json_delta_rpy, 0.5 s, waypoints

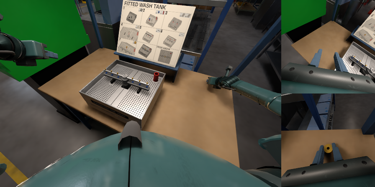R 619 -547 17, 74 -20 -64, -26 -97 1, 26. L 514 337 309, 78 2 -63, 1 -100 -1, 40. Base. Head -4 50. Camera 106 -5 531, 64 -5 -77, -7 -100 0

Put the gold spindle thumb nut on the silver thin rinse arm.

{"right": {"position": {"x": -10.6, "y": 38.2, "z": 55.2}, "rotation": {"roll": 0.0, "pitch": 0.4, "yaw": 7.6}, "grip": 0.15}, "base": {"forward": 0.1, "left": 0.2, "turn_left": 0.0}, "head": {"pan": -0.1, "tilt": -0.2}}
